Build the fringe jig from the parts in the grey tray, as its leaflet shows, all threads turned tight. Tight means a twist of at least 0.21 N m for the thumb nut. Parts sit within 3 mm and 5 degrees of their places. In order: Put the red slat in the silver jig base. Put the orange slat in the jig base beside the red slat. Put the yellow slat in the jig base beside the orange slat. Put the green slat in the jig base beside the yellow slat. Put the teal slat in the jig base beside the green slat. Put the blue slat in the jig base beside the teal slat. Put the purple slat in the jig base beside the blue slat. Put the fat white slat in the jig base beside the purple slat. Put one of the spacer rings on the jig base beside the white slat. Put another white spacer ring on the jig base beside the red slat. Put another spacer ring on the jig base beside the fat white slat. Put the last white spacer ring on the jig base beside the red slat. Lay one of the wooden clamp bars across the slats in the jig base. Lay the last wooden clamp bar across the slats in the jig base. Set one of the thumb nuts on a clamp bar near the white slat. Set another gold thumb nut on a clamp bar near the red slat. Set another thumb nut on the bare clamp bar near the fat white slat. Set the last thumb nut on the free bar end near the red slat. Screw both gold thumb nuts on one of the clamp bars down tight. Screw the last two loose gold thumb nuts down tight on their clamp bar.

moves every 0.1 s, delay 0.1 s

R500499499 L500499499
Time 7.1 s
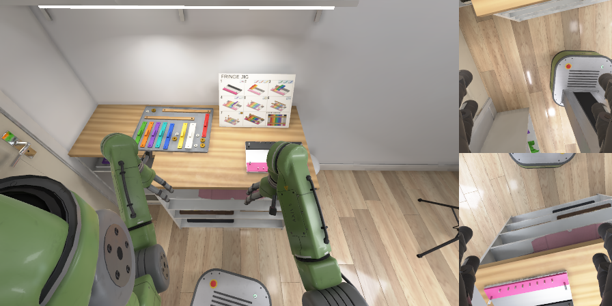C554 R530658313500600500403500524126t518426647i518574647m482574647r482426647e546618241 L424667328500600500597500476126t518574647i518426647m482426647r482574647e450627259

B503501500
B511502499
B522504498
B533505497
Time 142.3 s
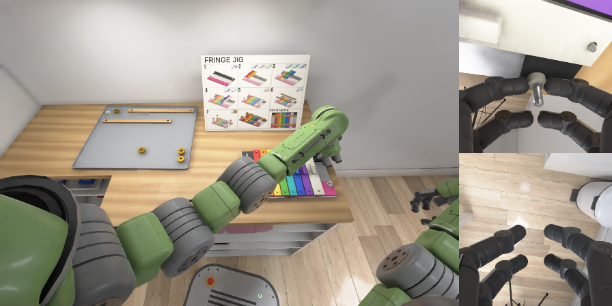C554 R637640296500600500480500598018t518483647i518517646m482517646r482483646e578602253 L589657360537591520472491595013t519515630i518486630m482491629r482510629e506599298

hold
hold
hold
hold
L498499499
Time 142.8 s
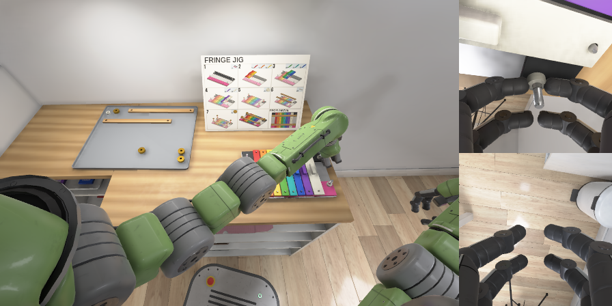C554 R637640296500600500480500598018t518483647i518517646m482517646r482483646e578602253 L589657360537591520472491595013t519515630i518486630m482491629r482510629e506599298

hold
L498499499
hold
hold
L498498499t500499499i500502499
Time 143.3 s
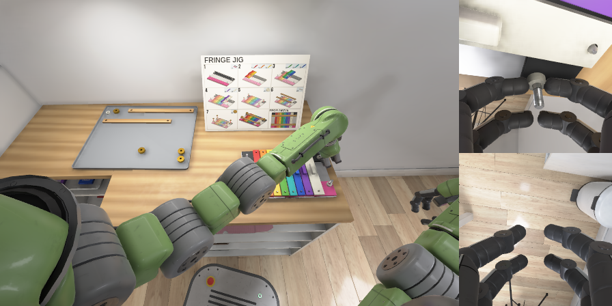C554 R637640296500600500480500598018t518483647i518517646m482517646r482483646e578602253 L589657359537591520472491595013t519515630i518486630m482491629r482510629e506599298

Lt500499500i500501500
L498497499t500501500i500499500m500499500r500501500
L499497500t500502500i500498500m500498500r500502500
L499496500t500503500i500497500m500497500r500503500
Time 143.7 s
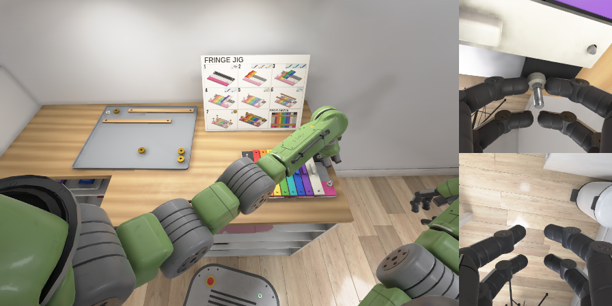C554 R637640296500600500480500598018t518483647i518517646m482517646r482483646e578602253 L589656359537591520472491595015t519516631i518485631m482490629r482511629e505599298

L499494499t500503500i500497500m500496500r500504500
L499488499t500503500i500495500m500492501r500507501
L499482499i500497500
L498478499m500494502
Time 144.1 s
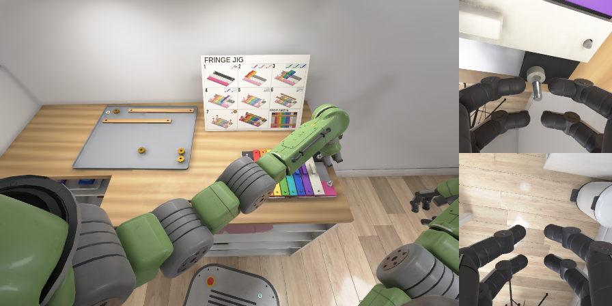C554 R637640296500600500480500598018t518483647i518517646m482517646r482483646e578602253 L589653360537591520472490595022t518520631i518481631m482485629r482516629e506598298

L497476499i500499500m500497501r500503501
L488476499500498500500
L475478499500495500500
L456486498499491500500
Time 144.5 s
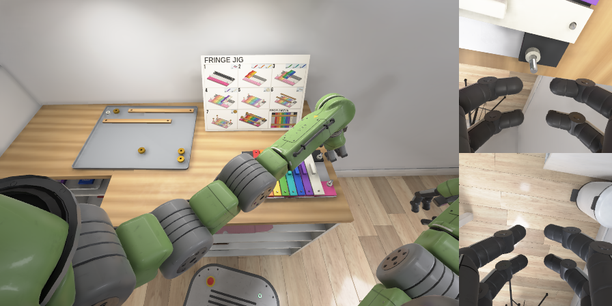C554 R637640296500600500480500598018t518483647i518517646m482517646r482483646e578602253 L586644359537591521470490595024t519520631i518480631m482481630r482519630e502597297

L440493498499487500500
L431498498499485500500
L430499499499484500500
L431500500499484500500
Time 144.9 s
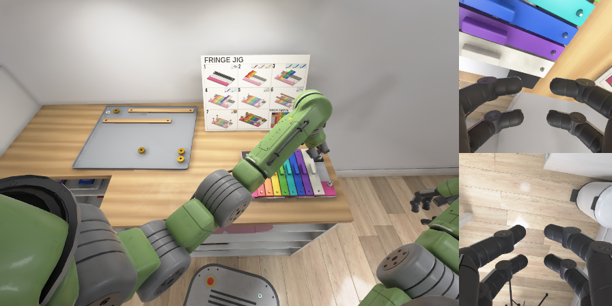C554 R637640296500600500480500598018t518483647i518517646m482517646r482483646e578602253 L562641359533590527453491588024t519520631i518480631m482481630r482520630e486606289

L432501500499485500500
L432501502499485500500
L432500503499484500500
L432500504499484500500
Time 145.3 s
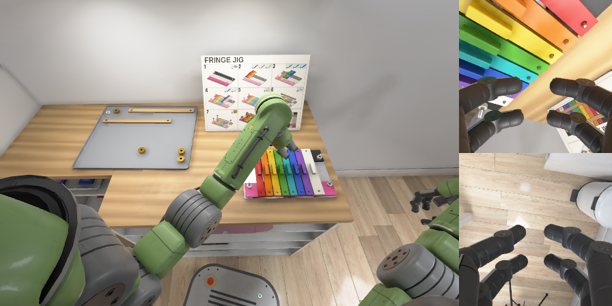C554 R637640296500600500480500598018t518483647i518517646m482517646r482483646e578602253 L531641360527590533433493574024t519520631i518480631m482481630r482520630e471612281

L432500505499484501500
L433500507499484501500
L432500508499484500500
L430501509499484500500
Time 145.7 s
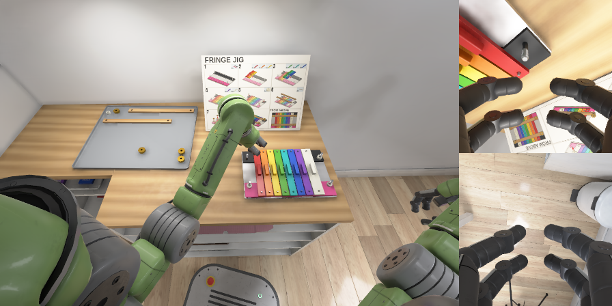C554 R637640296500600500480500598018t518483647i518517646m482517646r482483646e579602253 L504641363520591537418494557024t519520631i518480631m482481630r482520630e461613275

L428500508500484500500
L427500506500484500500
L426500505500484500500
L425500504500484500500
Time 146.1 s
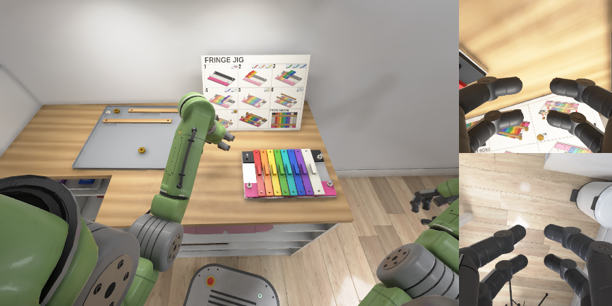C554 R637640296500600500480500598018t518483647i518517646m482517646r482483646e579602253 L474640366512591541408495538024t519520631i518480631m482481630r482520630e454614271

L423500503500484500500
L422500500500484500500
L422500498500484500500
L423500496500484500500
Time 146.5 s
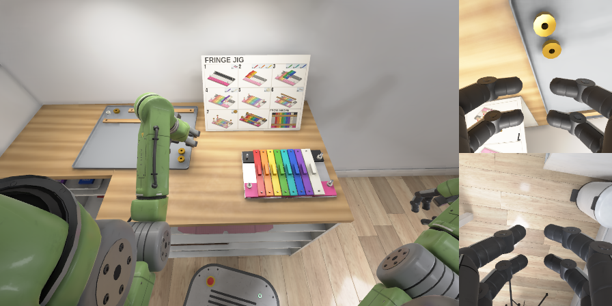C554 R637640296500600500480500598018t518483647i518517646m482517646r482483646e579602253 L443640367504591542401497517024t519520631i518480631m482481630r482520630e449614270

L424500494500484500500
L426500490500484500500
L428500488500484500500
L430500488500484500500
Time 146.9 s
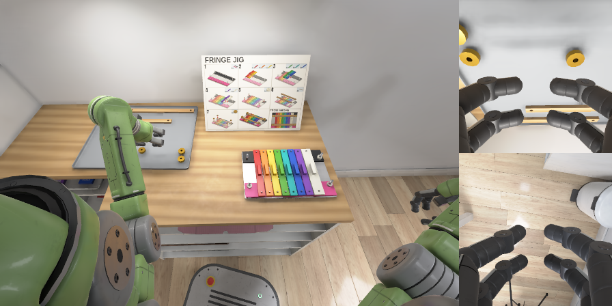C554 R637640296500600500480500598018t518483647i518517646m482517646r482483646e579602253 L416640364497591542400498498024t519520631i518480631m482481630r482520630e443613272

L430500488500484500500
L431500489500484500500
L433500490500484501500
L433500490500483501500
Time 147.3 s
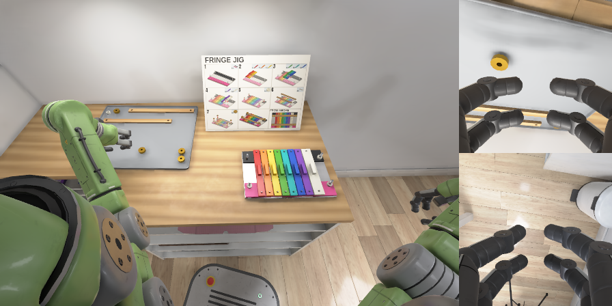C554 R637640296500600500480500598018t518483647i518517646m482517646r482483646e579602253 L388640360489591540403499476024t519520631i518480631m482481630r482520630e435612276

L434499491501484500500
L434499492501484500500
L435499494501484501500
L440499495501485501500
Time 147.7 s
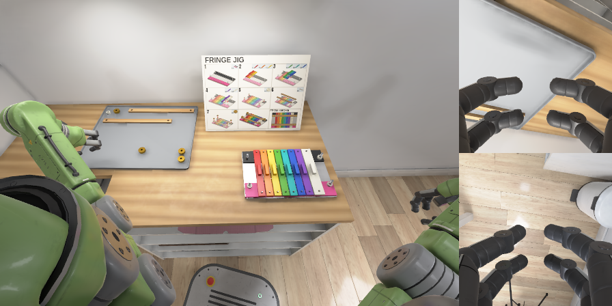C554 R637640296500600500480500598018t518483647i518517646m482517646r482483646e579602253 L358640356480591537412500452024t519520631i518480631m482481630r482520630e422608282

L448499495501487501500
L462499496500491500500
L477499498500494500500
L489499499
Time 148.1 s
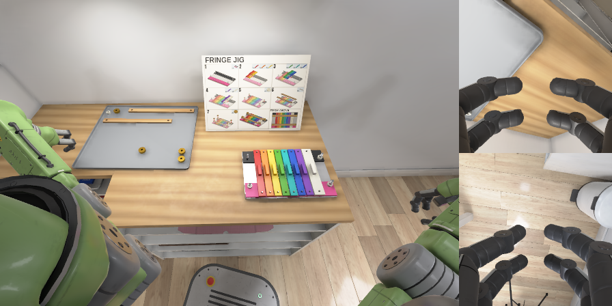C554 R638640296500600500480500598018t518483647i518517646m482517646r482483646e579602253 L342640355476591534419501442024t519520631i518480631m482481630r482520630e413604286

hold
hold
hold
hold
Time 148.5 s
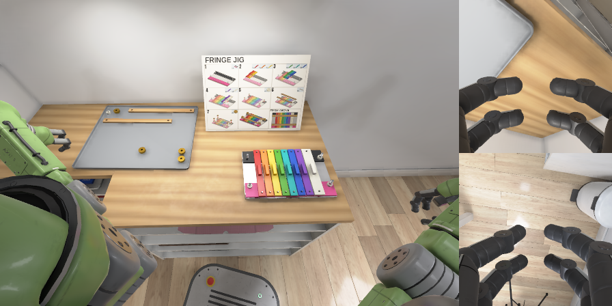C554 R637640296500600500480500598018t518483647i518517646m482517646r482483646e579602253 L340640355475591534420500440024t519520631i518480631m482481630r482520630e413604286

hold
L501500499
hold
L501499499
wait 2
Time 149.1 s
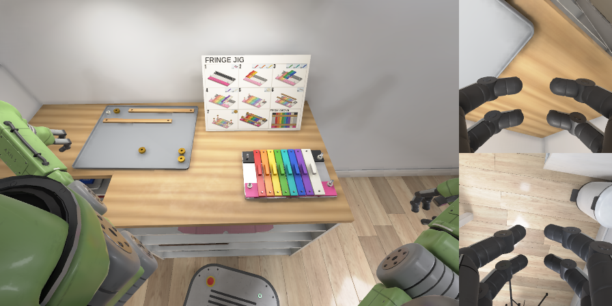C554 R637640296500600500480500598018t518483647i518517646m482517646r482483646e579602253 L341640355475591534420500440024t519520631i518480631m482481630r482520630e413604286

R500499499
R500495499e500496500 L501494499e501496500
R500488499e500489500 L501487499e501489500
R500484499e500484500 L500483499e501484500
R500486499e500486500 L500485499e500486500
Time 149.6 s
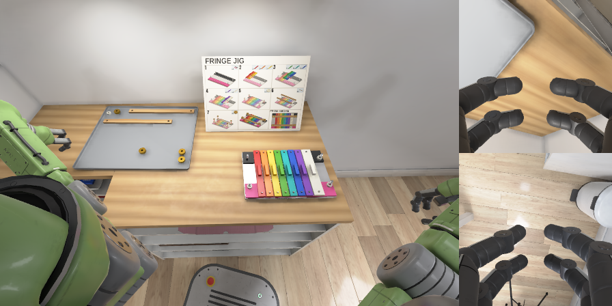C554 R637639296500600500480500598018t518483647i518517646m482517646r482483646e579601253 L341640355475591534420500440024t519520631i518480631m482481630r482520630e413603286

R500493499 Le501493500
hold
hold
hold
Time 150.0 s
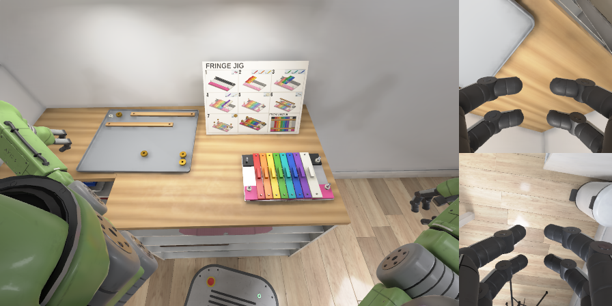C554 R637639297500600500480500598018t518483647i518517646m482517646r482483646e579602253 L341640355475591534420500440024t519520631i518480631m482481630r482520630e413604286

hold
B500501499
B498506491
B495517476
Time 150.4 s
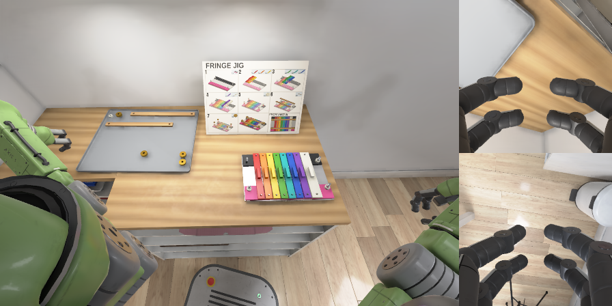C554 R637639297500600500480500598018t518483647i518517646m482517646r482483646e578602253 L341640355475591534420500440024t519520631i518480631m482481630r482520630e413604286

B491530458
B489541444
B487548435
L496502499500500500500 B486552430
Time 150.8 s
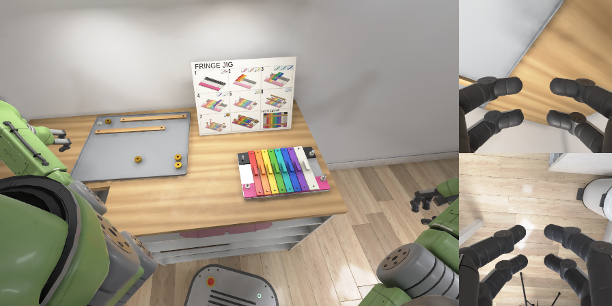C554 R637640297500600500480500598018t518483647i518517646m482517646r482483646e575602251 L340640355475591534420500440024t519520631i518480631m482481630r482520630e410604288

B486551430
R502501500 B487547435
B490539445
L503497500 B492529459
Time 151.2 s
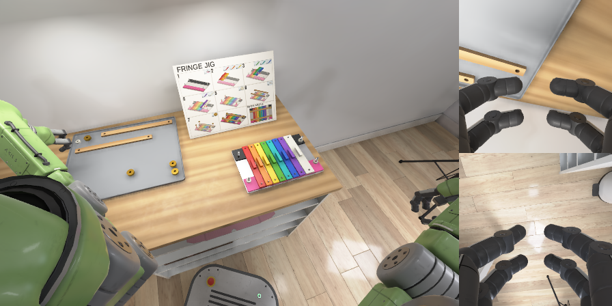C554 R638639297500600500480500598018t518483647i518517646m482517646r482483646e579602252 L341641355475591534420500440024t519520631i518480631m482481630r482520630e413604288

B495516476
hold
hold
hold
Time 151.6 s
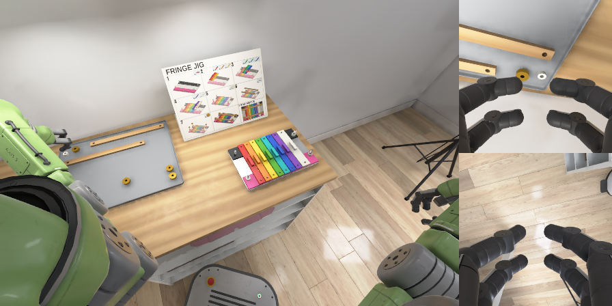C554 R638639296500600500480500598018t518483647i518517646m482517646r482483646e580602253 L341640355474591534420500440024t519520631i518480631m482481630r482520630e414604286

hold
hold
hold
hold
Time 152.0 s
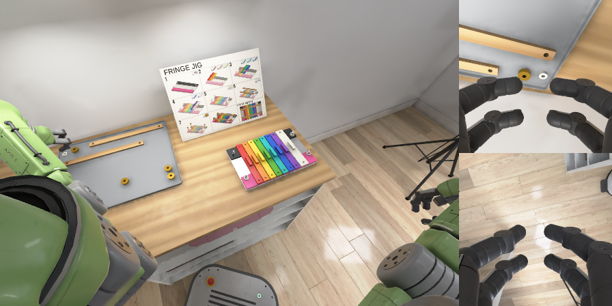C554 R637639296500600500480500598018t518483647i518517646m482517646r482483646e579602253 L341640355474591534420500440024t519520631i518480631m482481630r482520630e413604286

hold
hold
hold
L495503504
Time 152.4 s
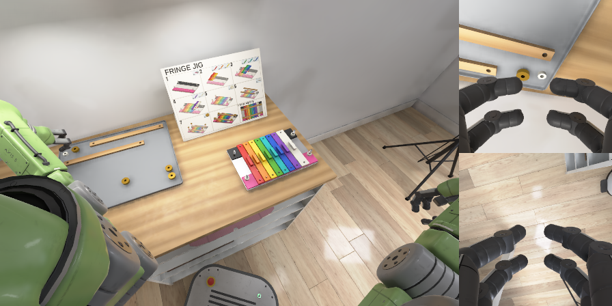C554 R637639296500600500480500598018t518483647i518517646m482517646r482483646e579602253 L341640355474591534420500440024t519520631i518480631m482481630r482520630e413604286

L488509511
L477519522
L469526530
L468529532
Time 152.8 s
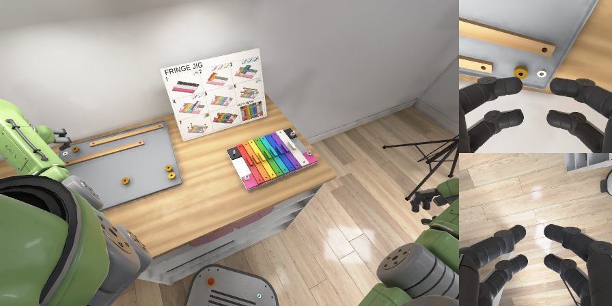C554 R637639297500600500480500598018t518483647i518517646m482517646r482483646e579602253 L332647363475591533420500440024t519520631i518480631m482481630r482520630e406602293

L472527528
L480520520501501501500
L488511511
L495504504
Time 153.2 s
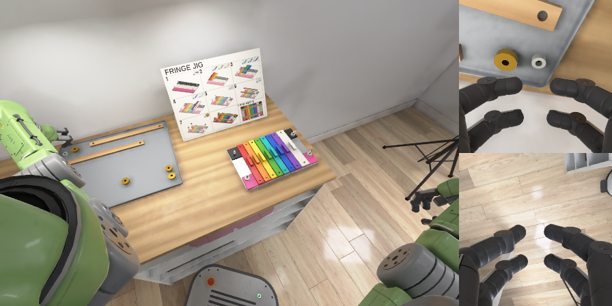C554 R638639296500600500480500598018t518483647i518517646m482517646r482483646e579602253 L324657372476591534419500441024t519520631i518480631m482481630r482520630e397596300

hold
hold
hold
L502500499500505500500
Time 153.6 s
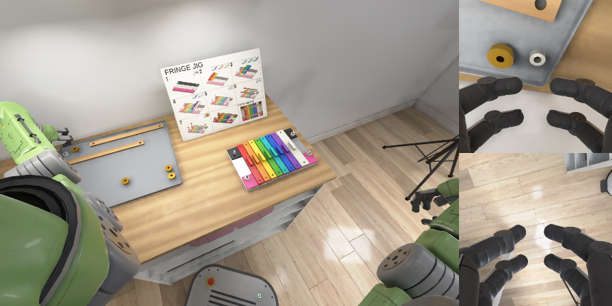C554 R637639296500600500480500598018t518483647i518517646m482517646r482483646e579602253 L323657373475591534419500441024t519520631i518480631m482481630r482520630e397596301

L503501499500513500500
L506503498500526500500
L509504498500536500500
L510504498501537500500
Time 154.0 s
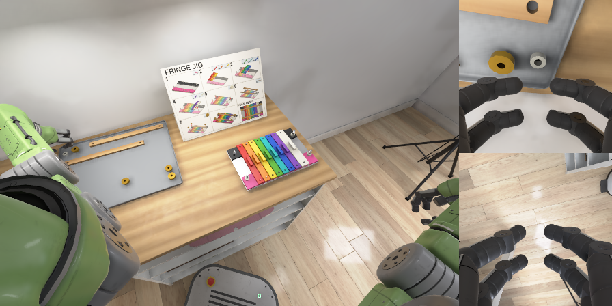C554 R637639296500600500480500598018t518483647i518517646m482517646r482483646e579602253 L326659373488591540404500471024t519520631i518480631m482481630r482520630e393595300

L509503499501534500500
L509504499500530500500
L509504499500521500500
L510507499500510500500e500504501
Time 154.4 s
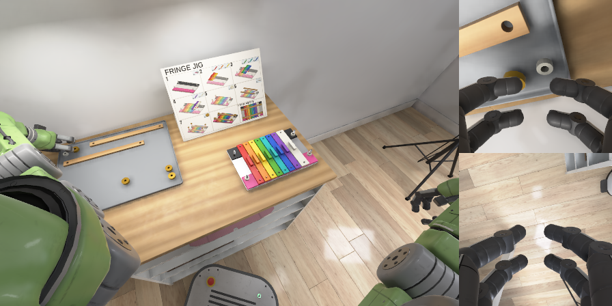C554 R638639296500600500480500598018t518483647i518517646m482517646r482483646e579602253 L329661373504591542400500509024t519520631i518480631m482481630r482520630e387588302

L508509498500503500500e505513499
L505509498e504510499
L502506499e500504501
L501505499
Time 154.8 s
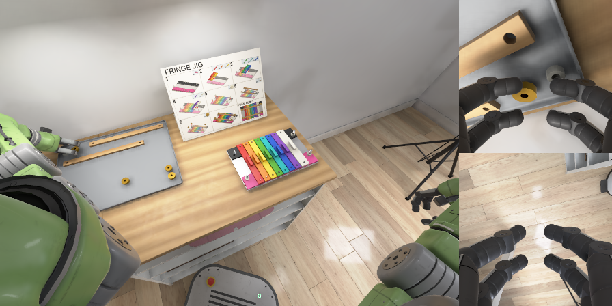C554 R638639296500600500480500598018t518483647i518517646m482517646r482483646e579602253 L331664373506591542401500514024t518520630i518480631m482481630r482520630e388591301

hold
hold
L503502498
L506502497t500501502
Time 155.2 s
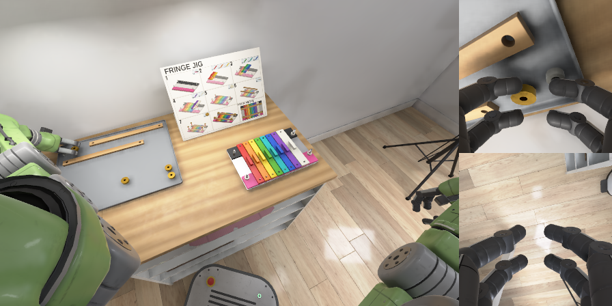C554 R637638296500600500480500598018t518483647i518517646m482517646r482483646e579601253 L331664373506591542401500514024t518520629i518480631m482481630r482520630e388591302

L508502496
L510502494
L511503494t500501502
L512503494
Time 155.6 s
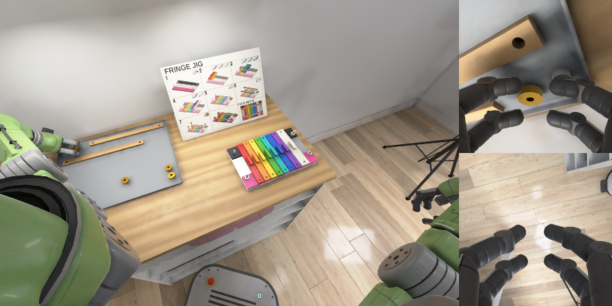C554 R637638296500600500480500598018t518483647i518517646m482517646r482483646e579601253 L334664372505591542401499514024t518520630i518480631m482481630r482520630e392597299

L511502494
L510500495
L510500495
L510500495t500499499
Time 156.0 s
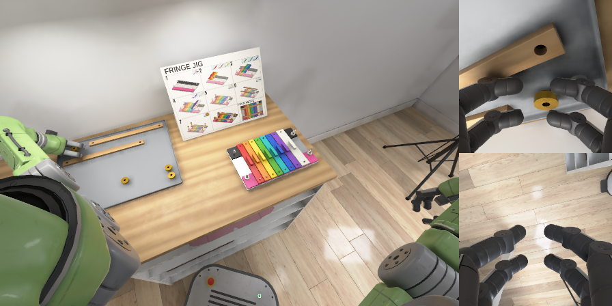C554 R638638296500600500480500598018t518483647i518517646m482517646r482483646e579601253 L339664370506591542401500514023t518521632i518481630m482481630r482520630e396602297

L509500494
L507500496
L504499497i500497501
L502498498i500497502
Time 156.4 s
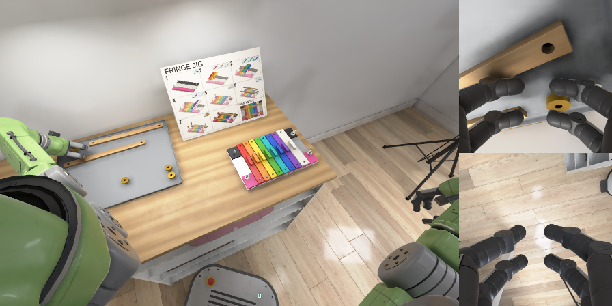C554 R637638296500600500480500598018t518483647i518517646m482517646r482483646e579601253 L341664369506591542401500514022t518520631i518482630m482481630r482520630e398604295

L501495499i500497502
L499490499501498500500i500497502
L492483500500484500500i500499500
L485479500500470500500i500501499
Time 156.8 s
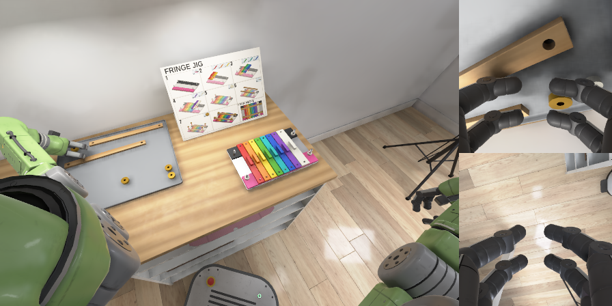C554 R638638296500600500480500598018t518483647i518517646m482517646r482483646e579601253 L341662369505591542401500511025t518520631i518479632m482481630r482520630e399604295

L484483500500465501500
L487490501500468501500
L493495501500480500500
L497498500501492500500
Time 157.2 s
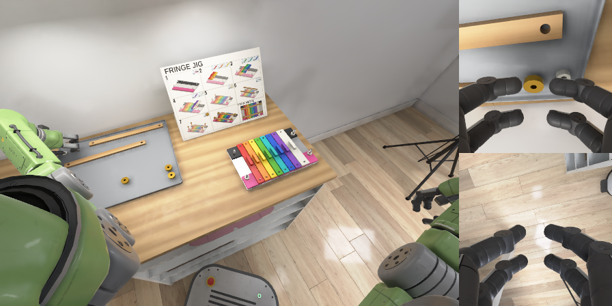C554 R637638296500600500480500598018t518483647i518517646m482517646r482483646e579601253 L334656369485591540406500466024t518520631i518480631m482481630r482520630e402604295

hold
hold
hold
hold
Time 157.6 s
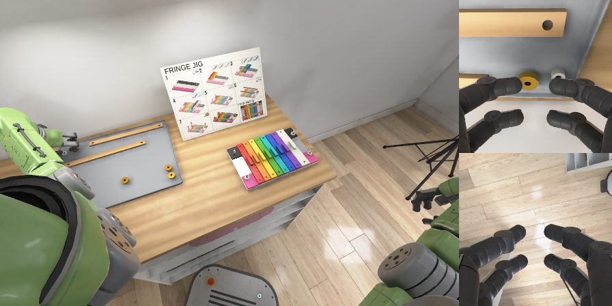C554 R637638296500600500480500598018t518483647i518517646m482517646r482483646e579601253 L333656369484590540407500463024t518520631i518480631m482481630r482520630e402605295

L501498498
hold
hold
hold
L496499501500497500500
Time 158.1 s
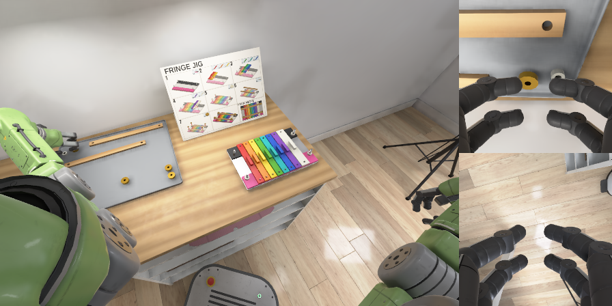C554 R637638296500600500480500598018t518483647i518517646m482517646r482483646e579601253 L333656369484590540407500463024t518520631i518480631m482481630r482520630e402605295

L490499503500492500500
L482499506500486500500
L478499507499483500500
L481499506500486500500
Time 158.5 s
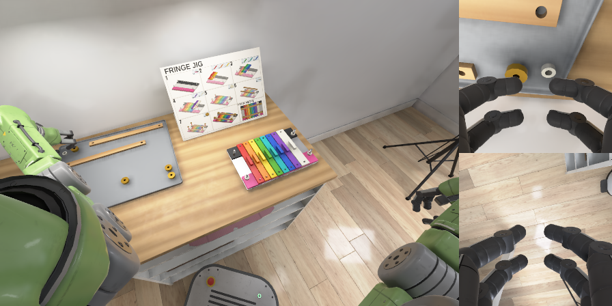C554 R637638296500600500480500598018t518483647i518517646m482517646r482483646e579601253 L327656371478591536415500448024t518520631i518480631m482481630r482520630e399600299

L487498503500490501500
L494498500
hold
L501499499
